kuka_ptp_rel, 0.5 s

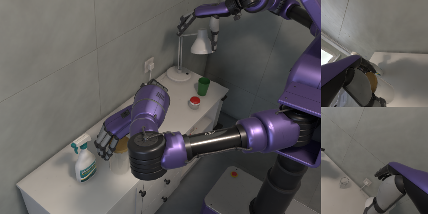R joints 86 36 -65 126 52 -94 69, 701 -108 436, 15 8 -99, 97 20 16, 168, tips 26 -19 216, 37 182 218, 7 183 219, -22 184 213, -49 181 180. L joints 87 55 -101 114 48 -102 119, 695 516 135, -6 9 -99, -50 -86 -5, 119, tips 26 -9 218, 37 -153 219, 7 -155 220, -22 -155 213, -48 -158 190. Torso joints 413. Camera -4 1280 1330, 40 -63 -67, -80 -59 8

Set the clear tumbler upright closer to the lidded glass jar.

R: PTP_REL {A1 -0.03, A2 0.01, A3 -0.02, A4 -0.06, A5 -0.01, A6 0.06, A7 -0.04}
L: PTP_REL {A1 4.98, A2 0.56, A3 2.58, A4 2.32, A5 4.17, A6 -4.01, A7 -3.02}
L: GRIP(104.7)
L: SET_thumb({thumb_x 0.6, thumb_y -11.9, thumb_z 0.0})
L: SET_index({index_x -0.7, index_y 6.6, index_z 0.0})
L: SET_middle({middle_x 0.0, middle_y 4.5, middle_z -0.3})
L: SET_ring({ring_x 0.0, ring_y 2.3, ring_z 0.0})
L: SET_little({little_x 0.1, little_y 2.2, little_z 1.0})
